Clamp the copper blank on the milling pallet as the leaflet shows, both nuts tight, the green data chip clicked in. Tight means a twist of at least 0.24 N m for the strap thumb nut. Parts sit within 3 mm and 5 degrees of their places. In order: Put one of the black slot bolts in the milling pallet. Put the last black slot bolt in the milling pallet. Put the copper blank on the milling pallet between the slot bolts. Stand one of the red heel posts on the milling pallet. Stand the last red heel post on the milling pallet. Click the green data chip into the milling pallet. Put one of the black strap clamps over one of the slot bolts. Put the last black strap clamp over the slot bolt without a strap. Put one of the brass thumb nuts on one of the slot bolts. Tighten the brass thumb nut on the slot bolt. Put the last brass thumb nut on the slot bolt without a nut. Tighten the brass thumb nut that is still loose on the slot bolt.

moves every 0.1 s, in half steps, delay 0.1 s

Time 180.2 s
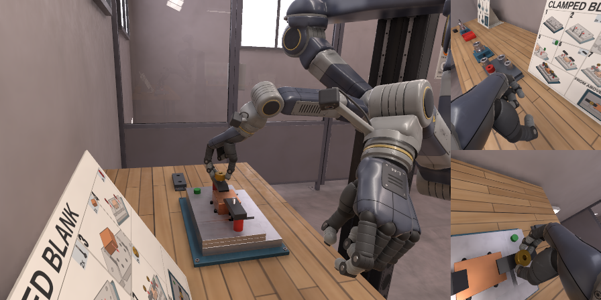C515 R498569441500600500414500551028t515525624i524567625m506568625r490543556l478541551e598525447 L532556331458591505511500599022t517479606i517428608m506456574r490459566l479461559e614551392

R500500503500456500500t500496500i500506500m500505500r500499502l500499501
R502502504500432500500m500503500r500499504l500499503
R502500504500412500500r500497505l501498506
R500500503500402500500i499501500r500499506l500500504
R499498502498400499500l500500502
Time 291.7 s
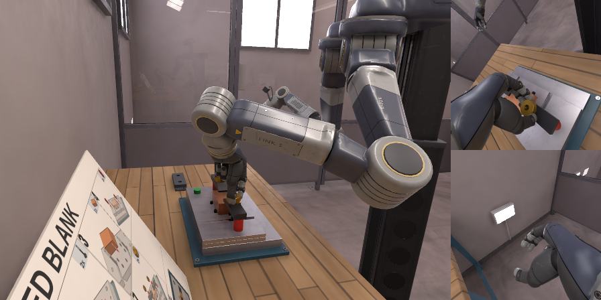C515 R526568594455579458432500573042t515518624i524575625m506575625r490540566l479539559e606562538 L506570408500600500471500404026t516474624i524435626m506433626r490458556l478458551e564538361

L501500498500466500500t500503500i500496500m500496500
L503500500500440500500t499505500i500491499m500494500r500501502l500501501
L503500500500416500500t499503500i500494499r500501504l501502505
L503498500499396502500m500498500l500502504e589556561
L502498501499388502500r500501506l501502506
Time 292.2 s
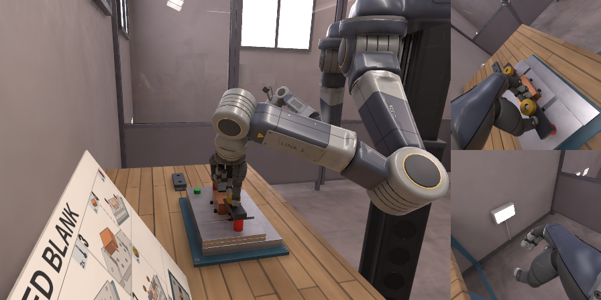C515 R526568594455579458432500573042t515518624i524575625m506575625r490540566l479539559e606562538 L506571407500600500514500401038t516479625i524426626m506427626r490459558l478459552e576544365

L503500502500386500500i500501500
L503500502500386500500r500501504l501501504
L500498500500388500500
L500496497498390499500r500500502e530516567
L500498497498390499500
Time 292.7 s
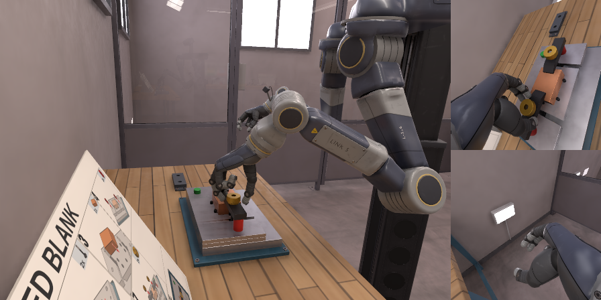C515 R526568594455579458432500573042t515518624i524575625m506575625r490540566l479539559e606563539 L506571408500600500594500465038t516480625i524427625m506426626r490460564l479461559e596558392

L502500497500392500500
L502500497498392499500
L502502497498388499500
L501502498498388499500
L503502500498402499500
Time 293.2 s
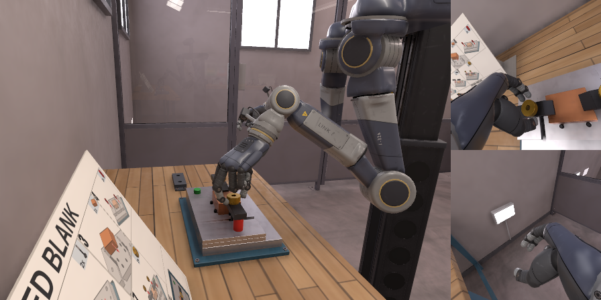C515 R526568594455579458432500573042t515518624i524575625m506575625r490540566l479539559e606562538 L506570407499600501578500563038t516480625i524427625m506426626r490460566l479461559e589563406

L506504502498422496500
L506504499499452494500
L504502498500482497500
L504502498
hold
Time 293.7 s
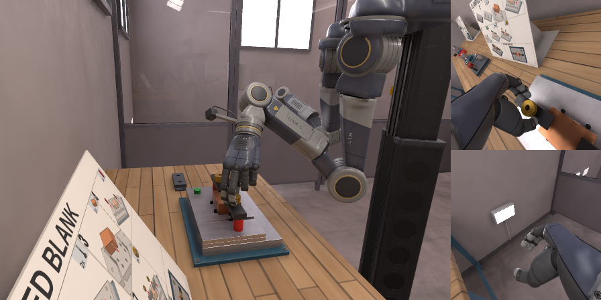C515 R526568594455579458432500573042t515518624i524575625m506575625r490540566l479539559e606562538 L506570408500600500529500596038t516480625i524427625m506426626r490460566l479461559e576565422

Lt499497500i500503500m500503500
Lt499495500i500505500m500506500
Lt500495500i500505500
Lt500495500i500505500m500506500
Lt500500499i500505500m500506500
